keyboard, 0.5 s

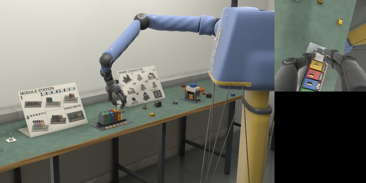R -117 732 2442, 33 92 22, 83 -18 -52, 26, tips 0 -26 177, 15 19 177, -15 27 179. Base. Camera 853, 0 25 97, 100 -1 0

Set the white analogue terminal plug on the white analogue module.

> d1 f2 x15
